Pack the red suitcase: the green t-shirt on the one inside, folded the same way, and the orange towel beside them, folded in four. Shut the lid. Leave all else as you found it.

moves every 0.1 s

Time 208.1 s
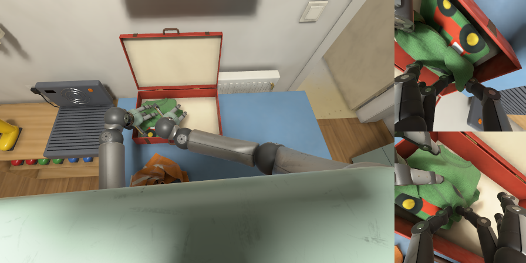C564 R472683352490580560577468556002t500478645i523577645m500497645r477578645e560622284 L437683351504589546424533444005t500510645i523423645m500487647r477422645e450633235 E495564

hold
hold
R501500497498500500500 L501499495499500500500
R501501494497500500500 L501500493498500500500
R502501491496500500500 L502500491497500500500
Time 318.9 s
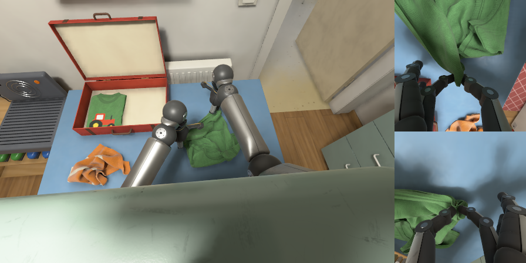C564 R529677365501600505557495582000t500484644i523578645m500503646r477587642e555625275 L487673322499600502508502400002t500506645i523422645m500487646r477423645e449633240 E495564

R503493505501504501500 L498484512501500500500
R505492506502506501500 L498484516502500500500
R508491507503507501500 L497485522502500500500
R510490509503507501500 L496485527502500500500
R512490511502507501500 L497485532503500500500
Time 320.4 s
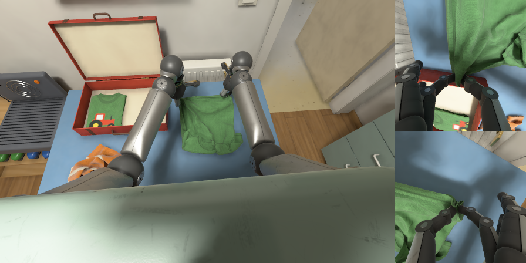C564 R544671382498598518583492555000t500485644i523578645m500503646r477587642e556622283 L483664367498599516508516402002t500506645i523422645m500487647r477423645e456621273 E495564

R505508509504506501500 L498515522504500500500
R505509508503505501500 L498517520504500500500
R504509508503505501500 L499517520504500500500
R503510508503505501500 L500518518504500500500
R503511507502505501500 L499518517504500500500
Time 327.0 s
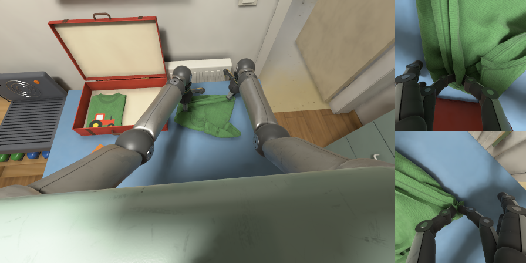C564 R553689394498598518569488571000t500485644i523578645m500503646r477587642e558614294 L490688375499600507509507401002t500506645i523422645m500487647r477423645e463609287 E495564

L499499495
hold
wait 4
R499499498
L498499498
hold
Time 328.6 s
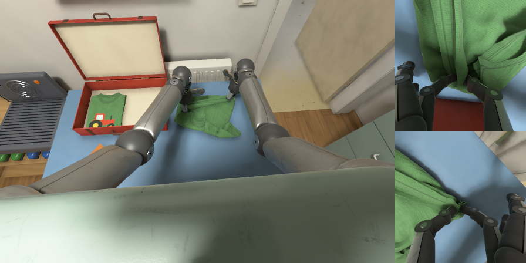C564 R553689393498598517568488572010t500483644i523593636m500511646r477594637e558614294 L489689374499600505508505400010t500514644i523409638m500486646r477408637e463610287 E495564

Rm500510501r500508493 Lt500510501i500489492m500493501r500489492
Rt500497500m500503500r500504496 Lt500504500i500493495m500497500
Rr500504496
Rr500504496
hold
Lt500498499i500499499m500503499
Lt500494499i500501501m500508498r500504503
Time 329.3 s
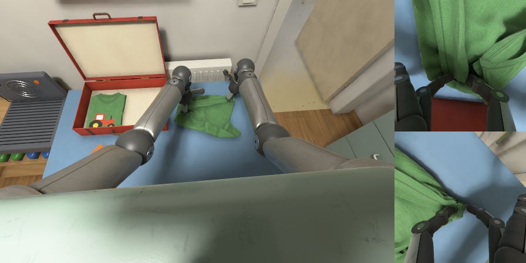C564 R553689393499598517568488572024t500478645i523603629m500520647r477599632e558614294 L489689374499600505508505400024t500522645i523399631m500480646r477398629e463610287 E495564

Lt500491497i500505504m500513496r500506505
Lt500491497i500507506m500512496r500506505
Lt500495499i500507506m500506499r500506505
Li500506505m500500501r500506505
Lt500501501i500504503m500497502r500507505
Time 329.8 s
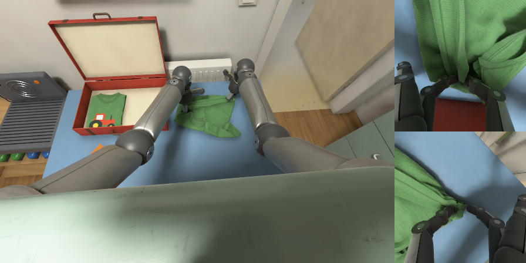C564 R553689393499598517568488572024t500478645i523603629m500520647r477599632e558614294 L489689374499600505508505400004t500513642i523407637m500492643r477406636e463610287 E495564

Lt500501502i500500499m500497502r500505503
R500498498t500501500m500499500r500503497 Lt500501501i500497498r500501500
R499492498500501500500t500504500m500496500 L500492499500503500500t500497500i500498498m500504499r500501500
R498484497499501500500m500495500 L499484499500506500500i500504502m500504499r500505503
R496479496498501500500t500502500m500499500 L499479498500508500500t500498500i500502502m500502500
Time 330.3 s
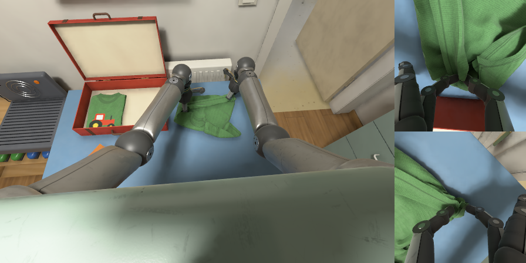C564 R553686393499599517569489572019t500481645i523603629m500517647r477599633e558615293 L489685374499600505504505400003t500513643i523409639m500492644r477411639e463610286 E495564

R495478494498502500500t500503499i500499501m500495498r500503497 L499479498500509500500i500498498m500499501r500503502
R493482492498502500500t500500501i500500499m500499500r500504496 L499484499500511500500i500493495r500498499
R492490490498503500500t500501500m500499500r500504496 L499492499499513500500t500500501i500493494m500498501r500495497
R489495487498503500500t500505498i500499501m500492497r500503498 L499497499499513500500t500503502i500485488m500495502r500483488
R486498484497503500500t500501500i500502498m500501500r500504496 L499498499499514499500t500504501m500494501r500487491
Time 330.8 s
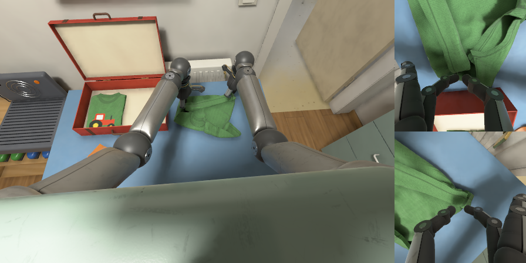C564 R549679388499599513572492569014t500483644i523599632m500514646r477598633e557617290 L489679374500600504483504402006t500513644i523407637m500489646r477408638e462611286 E495564

R482500479497504500500t500502500m500498500 L497499497499515499500r500489492
R479499475497504500500t500506498i500500499m500493498r500499500 L497500497499515499500i500496497
R478500472497503500500t500511496i500496503m500485494r500494505 L497500497499515499500
R477500471497503500500t500498501i500504496m500504502r500502499 L497500496499516499500t500501500
R478501470497504501500t500495502i500504496 L497500496499516499500r500498498
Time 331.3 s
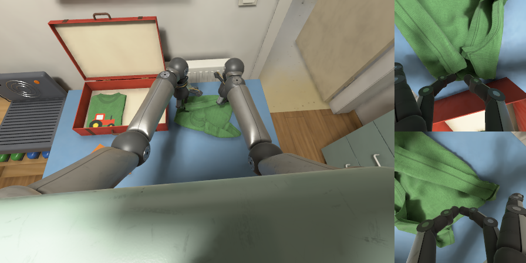C564 R538680375500600508577495564000t500489643i523595636m500505643r477599633e555622282 L488680373503600502455503411013t500516645i523398629m500485646r477399631e460611286 E495564

R480501471497504501500i500505496 L497500496499515499500
R483501473498503500500m500504501 L498500496499515499500e496494508
R486502475498503500500 L499502495499515499500
R489506477499503500500i500504496 L499505493499514499500
R491510479500502500500i500504496 L500509492499513499500
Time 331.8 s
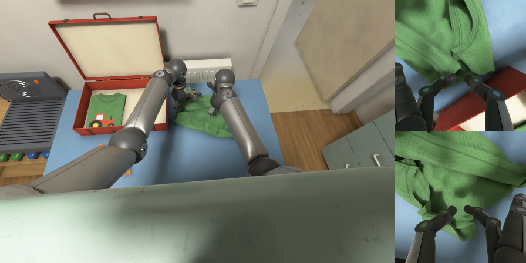C564 R529681361499600504581498559013t500484645i523599632m500515647r477602629e555627272 L488681371504600499432502427014t500517645i523397629m500485646r477399631e459610288 E495564

R493513481501501500500 L500512491499512499500
R494514483501501500500i500503498 L499513491500511499500
R495513486501501500500 L499512491500509499500
R496512487i500504496 L499511492500508500500
R497507492500501500500i500502498 L500506495500505500500
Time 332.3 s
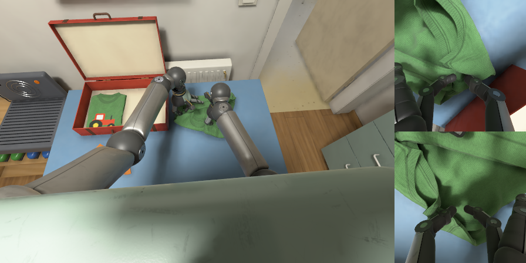C564 R526689353499600506582497558013t500484645i523601631m500515647r477602629e555629264 L487688367505600497419502441014t500517645i523397629m500485646r477399631e457611287 E495564

R499502496 L500502497
hold
L500499499
hold
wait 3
Le497493508
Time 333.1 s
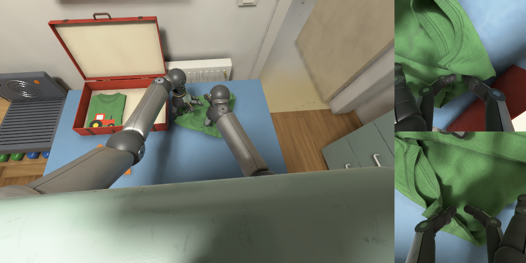C564 R526690352499600506582497557013t500484645i523602629m500515647r477602629e555629264 L488689367505600497418502443014t500516645i523397629m500485646r477399631e457611287 E495564

Le494488514
Le493485517
Le494484517
Le495482517
L500498499e496480518
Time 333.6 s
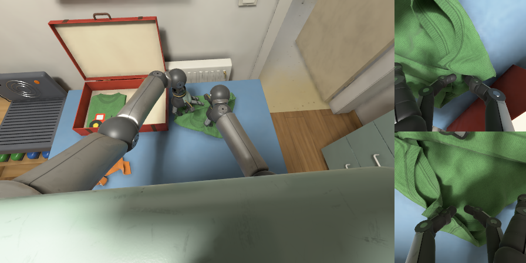C564 R526690352499600506582497557013t500484645i523602629m500515647r477602629e555629264 L488689367505600497418502443014t500516645i523397629m500485646r477399631e453605294 E495564

Le498479518
Le500479517
Le503479515
Le505479514
Le508479513
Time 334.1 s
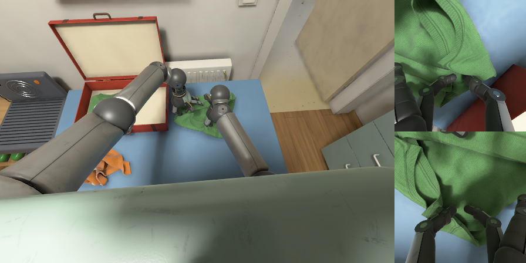C564 R526690352499600506582497557013t500484645i523602629m500515647r477602629e555629264 L488689367505600497418502443014t500517645i523397629m500485646r477399631e453595302 E495564

Le510480511
Le512482509
Le515483508
Le517484506
Le521485504
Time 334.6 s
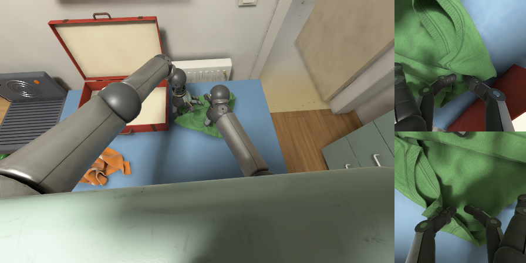C564 R526690352499600506582497557013t500484645i523602629m500515647r477602629e555630264 L488689367505600497418502443014t500517645i523397629m500485646r477399631e459586306 E495564

R500500497 L499497499501500500500e512491502
R500500493 L500496495e489503500
R500499490 L499499485e472511500
R500499487 L499501479499500500500
R500499486 L499500480
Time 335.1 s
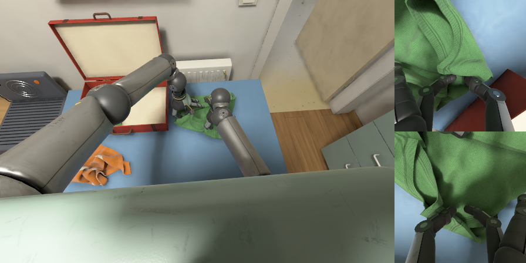C564 R526690348500600506582497557013t500484645i523602629m500515647r477602629e557630261 L488689362504600497418502443014t500517645i523397629m500485646r477399631e452587306 E495564

R501500485 L501499482
R501500485 L501500481
R501500484 L501500481
R502500483 L501500481
R501500483 L501499480
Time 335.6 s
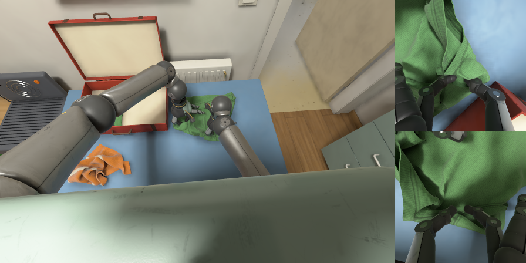C564 R527690339499600506582497557013t500484645i523602629m500515647r477602629e560632254 L488689353505600497418502443014t500516645i523397629m500485646r477399631e440593303 E495564

R501500482 L501500479
R501500481 L501500479
R501500481 L501500479
R501500481 L501500479
R502499482 L501500479e488504494
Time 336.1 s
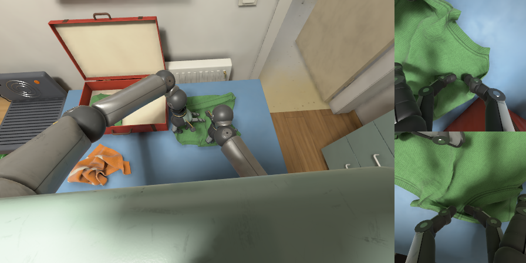C564 R527690330499600506582497557013t500484645i523602629m500515647r477602629e564633246 L489690341505600497418502443014t500516645i523397629m500485646r477399631e433598298 E495564

R502500482 L501500480e488500497
R501500482 L501499481e489497499
R501500483 L501500481e490496500
R501500483 L501500481e491494501
R500500484 L501500482e492494502
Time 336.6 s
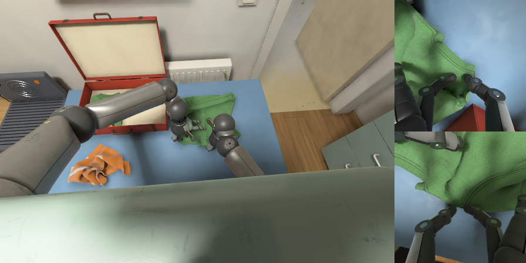C564 R528691321499600506582497557013t500484645i523602629m500515647r477602629e569633239 L490690331505600497418502443014t500516645i523397629m500485646r477399631e427597298 E495564

R501500485 L501500483e492495501
R501500486 L500500484e494499499
R500500487 L500499486
R500500488 L500500487
R501499492 L501500490
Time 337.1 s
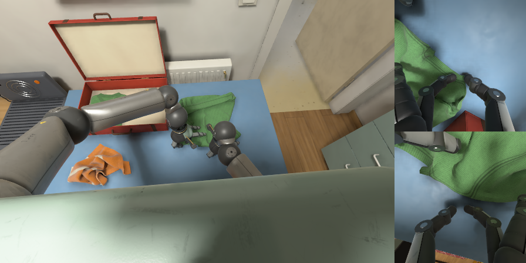C564 R528691314499600506582497557013t500484645i523602629m500515647r477602629e573633234 L490690324505600497418502443014t500516645i523397629m500485646r477399631e424597297 E495564

R501499496
hold
L500499499
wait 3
L501500499
hold
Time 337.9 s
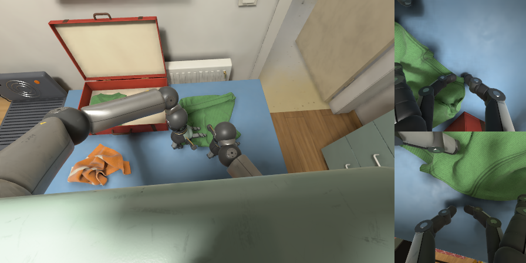C564 R528691314499600506582497557013t500484645i523602629m500515647r477602629e573633234 L490691323505600497418502443014t500516645i523397629m500485646r477399631e423597297 E495564

hold
hold
R500495500500502500500t500497500m500504500e498500499 L499497499t500504500m500496500
R500491502500504500500t500493500m500507500 L497494498501501500500t500507500m500493500e495493504
R500489504500505500500t500490500m500510500 L496491497t500510500m500490500e493489506
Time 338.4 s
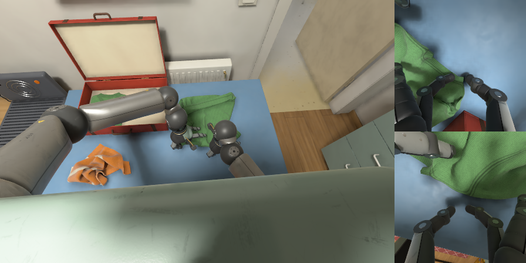C564 R528688315500600505584497554021t500480645i523602629m500519647r477602629e573633234 L489689323505600498418502443022t500520645i523397629m500481646r477399631e423596297 E495564

R500489505499505499500t500490500m500509500 L495490497t500510500m500491500e493490505
R500493507499506499500 L494490496500501500500t500507500e493490504
R500497509499507500500 L494490495500502500500e493489504
R499499510499507500500m500502500 L493489495501502501500e492489504
R498499512499507499500 L492489495e492489504
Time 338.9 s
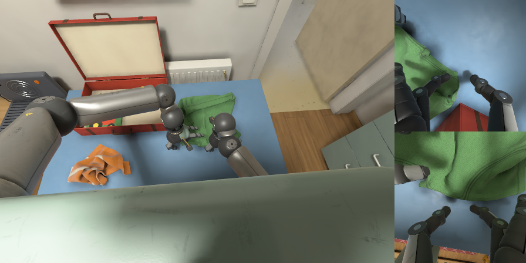C564 R528686320501600503590497544037t500472645i523602629m500527647r477602629e572633240 L486684321504600499416502445038t500529645i523397629m500473646r477399631e418590299 E495564

R499499513499507499500 L493489495502501501500e491489503
R499500512499508500500 L493489495504502501500e490489502
R499501509499507500500 L492490494505502501500e490489502
R499502506499506499500 L492491495505502501500e491489502
R500506504499504499500 L493492495504502501500e493490502
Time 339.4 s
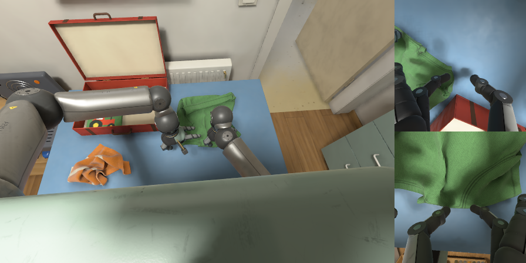C564 R528687325503600501595497532038t500471645i523602629m500527647r477602629e569633246 L482679319502600506415505448038t500529645i523397629m500473646r477399631e413584300 E495564

R500511502500503500500 L494493495503502501500e494489503
R500513501 L495494496503502501500e495490503
R500511500500501500500 L495495497e496492502
R500507500500501500500 L497497498501500500500e498494502
L499498499501500500500e500497501
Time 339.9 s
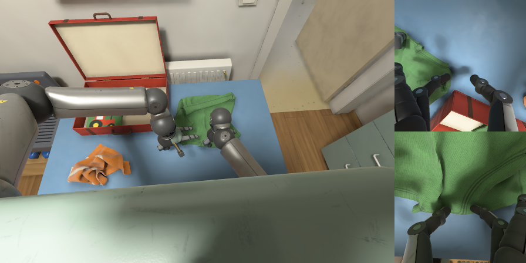C564 R527692326502600501596498529037t500472644i523602629m500527647r477602629e566633247 L480676318502599510413507450038t500529645i523397629m500473646r477399631e410580302 E495564

R501502499
Rt500499501
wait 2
Rt500502501m500497500
Rt500504500m500495500
Rt500505500
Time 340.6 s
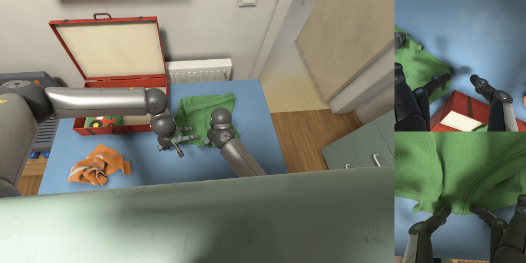C564 R527692326502600501596498529033t500473645i523602629m500524647r477602629e566633246 L479677318502599510413506451038t500529645i523397629m500473646r477399631e410580302 E495564

Rt500505500m500495500
Rt500505500m500495500
Rm500495500
Rt500504500m500495500
Rt500504500m500495500
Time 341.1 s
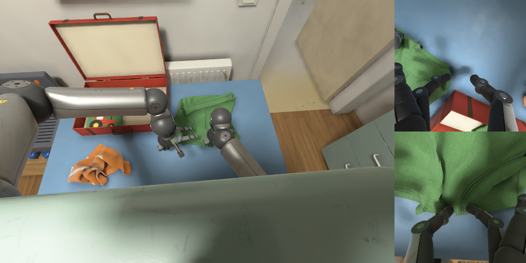C564 R527692326502600501596498529022t500479644i523602629m500518647r477602629e566633246 L479677318502599510413506451038t500529645i523397629m500473646r477399631e410580302 E495564

Rt500504500m500495500
Rt500504500m500495500
Rt500504501m500495500
Rm500495500
Rt500504500m500495500
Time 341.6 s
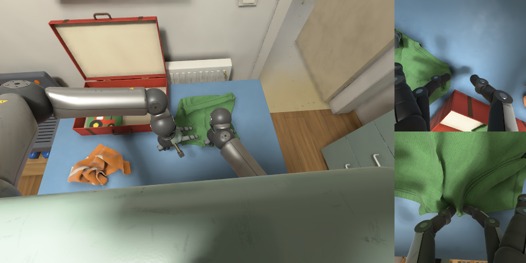C564 R527692326502600501596498529010t500483645i523602629m500511647r477602629e566633246 L480677318502599510413506451038t500529645i523397629m500473646r477399631e410580302 E495564

Rt500505500m500495500
Rm500495500
Rt500504500m500495500
Rt500504500m500495500
Rt500504500m500494499
Rt500501500m500497499
Rt500506497i500498502m500489495r500499501
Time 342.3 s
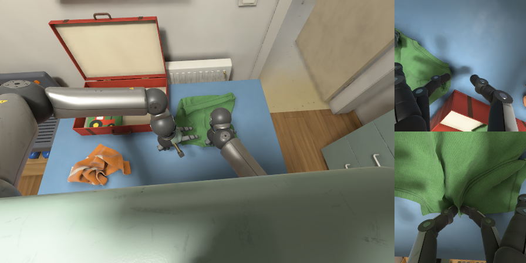C564 R527692326502600501596498529002t500487645i523602629m500507647r477602629e566633246 L479677318502599510413506451038t500529645i523397629m500473646r477399631e410580302 E495564

Rt500511495i500494505m500482491r500496503
Rt500515493m500477487r500493506
Ri500494505m500477488r500494505
Rt500514494i500494505r500494505
Ri500493505r500494505
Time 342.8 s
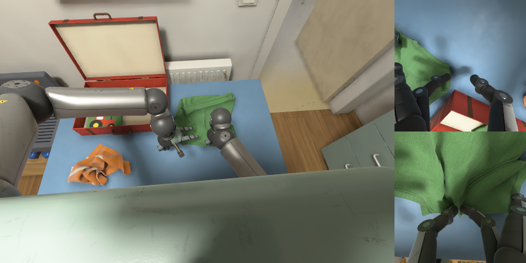C564 R527692326502600501596498529001t500488645i523594636m500506647r477595636e566633246 L479677318502599510413506451038t500529645i523397629m500473646r477399631e410580302 E495564

Ri500493505r500494504
hold
Ri500495503r500496502
Rr500495503
R503500498r500494503
R506495498i500497502r500494503
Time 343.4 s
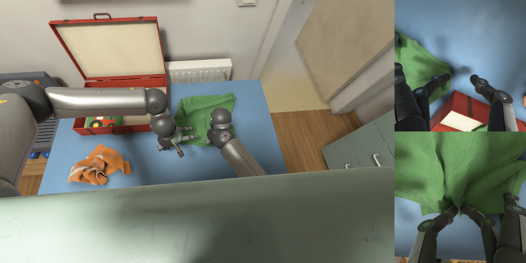C564 R528692326502600501596498529001t500488645i523586642m500506647r477586642e567633246 L479677318502599510413506451038t500529645i523397629m500473646r477399631e410580302 E495564

R509491499i500497502
R510490499i500498501r500496502
R512492498i500500499r500496502
R514495498i500500499r500496502
R517498498i500498501
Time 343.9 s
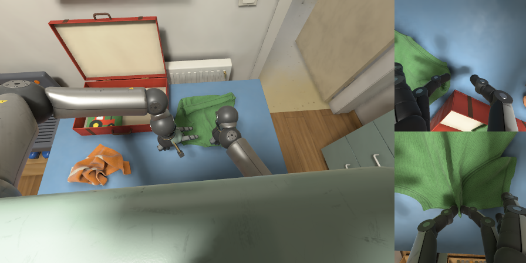C564 R534688325502600501596497529001t500488645i523583643m500506647r477579645e570633245 L479677317502599510413506451038t500529645i523397629m500473646r477399631e410580302 E495564

R519498498i500495502
R520498498
R521498498
R522499498i500498501
R523499498
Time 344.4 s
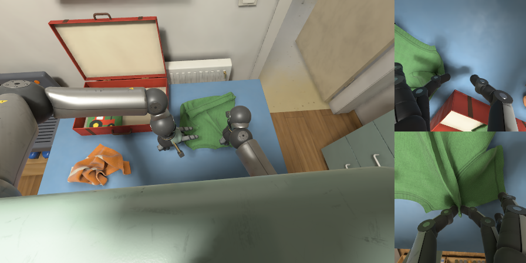C564 R544688325502600501596498529001t500488645i523578645m500506647r477578645e572633240 L479677317502599510413506451038t500529645i523397629m500473646r477399631e410580302 E495564

R523499498
R522499498
R521499498
R521499498
R519499498
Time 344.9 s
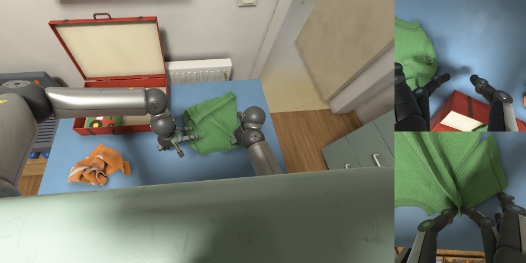C564 R555688324502600501596498529001t500488645i523577645m500506647r477578645e572633236 L479677317502599510413506451038t500529645i523397629m500473646r477399631e410580302 E495564

R516499499
R511500499
R505500499
hold
R500499499
hold
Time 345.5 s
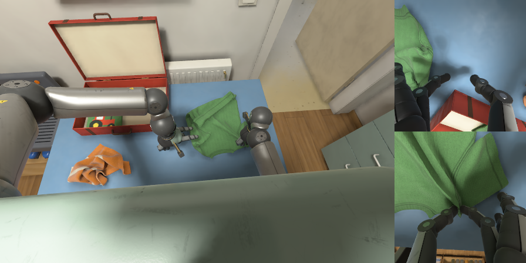C564 R561688324503600501596497529001t500488645i523577645m500506647r477578645e572633235 L479677317502599510413506451038t500529645i523397629m500473646r477399631e410580302 E495564

hold
L508500500499501500500
L517500502498502500500
L522500503498502500500
L524501504498502500500
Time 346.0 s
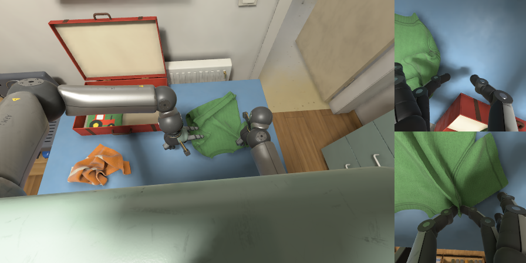C564 R561688324503600501596497529001t500488645i523577645m500506647r477578645e572633235 L485677318502600508412505452038t500529645i523397629m500473646r477399631e416580304 E495564

L526503504497503500500
L525504503497503500500
L523505503497503500500
L520507504497503500500
L516510504498503499500
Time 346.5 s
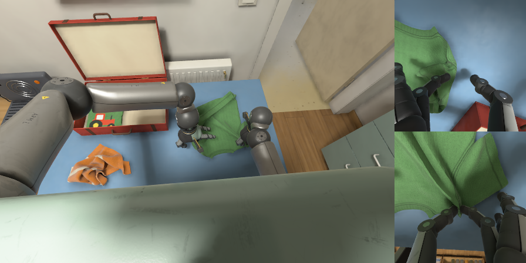C564 R561688324503600501596497529001t500488645i523577645m500506647r477578645e572633235 L499680321502600501410502458038t500529645i523397629m500473646r477399631e430583307 E495564

L512514503499503499500
L509518502500502500500
L507520502501501500500
L506519501501501500500
L503517500
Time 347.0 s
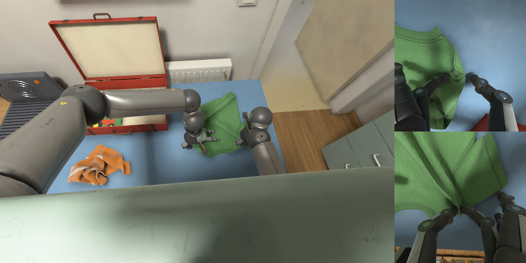C564 R561688324503600501596497529001t500488645i523577645m500506647r477578645e572633235 L504691322502600501408502460038t500529645i523397629m500473646r477399631e437588306 E495564

L501510500500501499500
Lm500500501
Lm500499501
hold
Lm500498501
Lt500498500m500500501r500498498
Lt500495500m500504501
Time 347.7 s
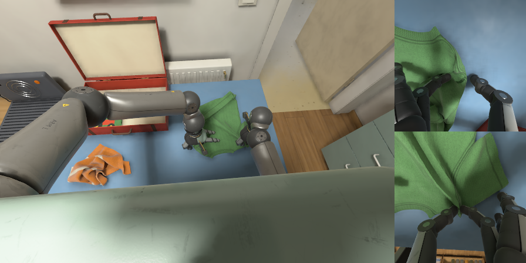C564 R561688324503600501596497529001t500488645i523577645m500506647r477578645e572633235 L504692323503600501408503461036t500528645i523397629m500475646r477399631e437589305 E495564

hold
L499500499500500501500t500495500m500504500r500498498
Lt500495500m500505500
L498501499t500495500m500505500
Lt500495500m500505500
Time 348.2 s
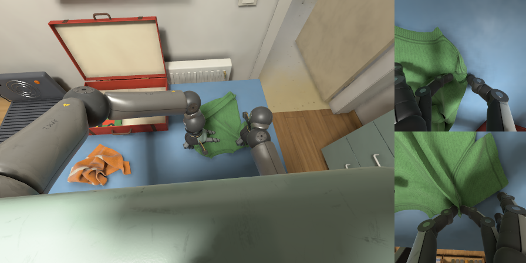C564 R561688324503600501596497529001t500488645i523577645m500506647r477578645e572633235 L504692323503600501408503461024t500521645i523397629m500479646r477400632e438589305 E495564

Lt500495500m500505500
Lt500495500m500505500
Lt500495500m500505500
Lt500495500m500505500
Lt500495500m500505500
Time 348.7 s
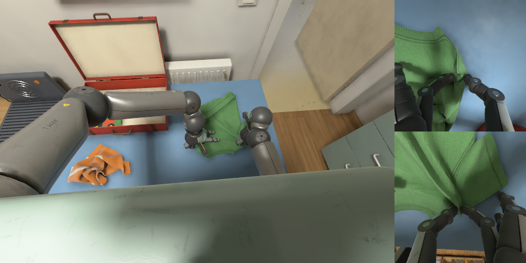C564 R561688324503600501596497529001t500488645i523577645m500506647r477578645e572633235 L504692323503600501408503461015t500516645i523397629m500483647r477400632e438589305 E495564

Lt500495500m500505500
Lt500494500m500505500
Lt500494500m500501500
Lt500494500
Lt500493499
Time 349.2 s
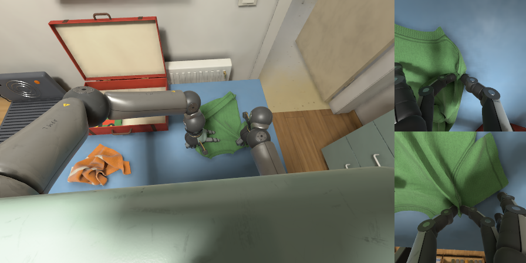C564 R561688324503600501596497529001t500488645i523577645m500506647r477578645e572633235 L504692323503600501408503461008t500509646i523397629m500484647r477400632e438589306 E495564

Lt500493499
Lt500497499
Lt500494497i500502502m500510497r500499499
Lt500489494i500506505m500518493r500502501
Lt500486492m500523490r500505504
Lt500487493i500506505r500506505
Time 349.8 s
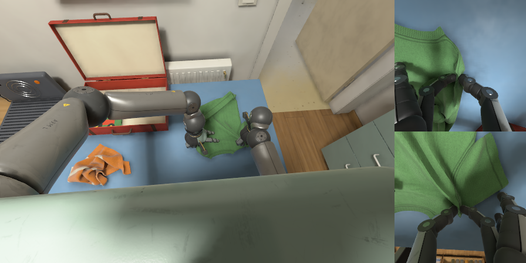C564 R561688324503600501596497529001t500488645i523577645m500506647r477578645e572633235 L504692323502600501408503461001t500505644i523402633m500486646r477405635e438589305 E495564

Li500506505r500505503
Li500506505r500503502
Li500507505r500502502
Lr500506503
Lr500504502
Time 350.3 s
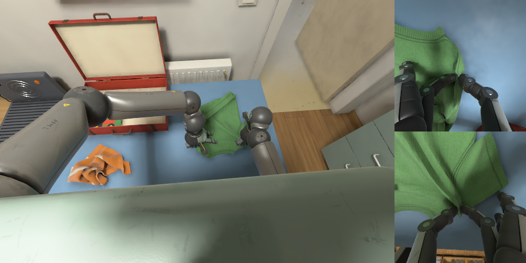C564 R561688324503600501596497529001t500488645i523577645m500506647r477578645e572633235 L504692323502600501408503461001t500505644i523410640m500486646r477411640e438589305 E495564

Li500502501r500501500
Li500503501
Li500503502
L498500499i500504502
R500497499502500500500 L499497499501500500500i500505502
R499494500503500501500 L499493499503500501500i500502501e499494503
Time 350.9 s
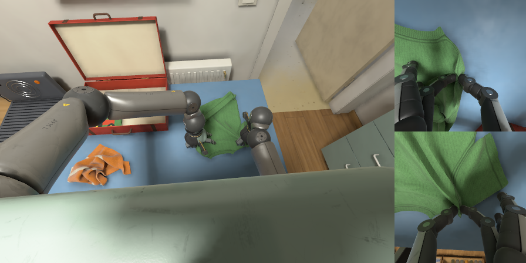C564 R561687324503600502596497529001t500488645i523577645m500506647r477578645e572633235 L504692323502600501408503461001t500505644i523417643m500486646r477417644e437588305 E495564

R499492500503500501500 L499489499504500501500i500503501
R499491500503500500500 L499487499504500501500i500504502
R499490501504500500500 L499486499503499501500i500504502
R498489502504500501500 L499485500503500501500i500503501
R498488503504500501500 L499484501504500501500
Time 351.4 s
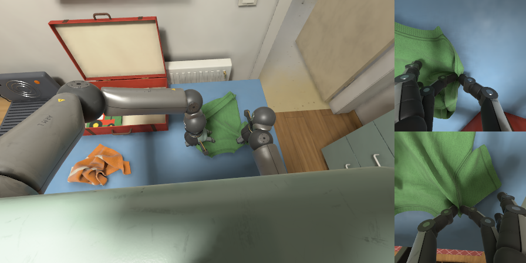C564 R561683325501600508596497529001t500488645i523577645m500506647r477578645e572633232 L503685323501600508408504461001t500505644i523421645m500486646r477417644e436585307 E495564

R498486503505500501500 L499482502505500501500
R498484504505500501500 L500480501505500501500
R498482505505500501500 L499478502505500501500e501482508
R497480506505500501500 L499477502505500501500e503475511
R497479507505500501500 L499476503505500501500e505470512
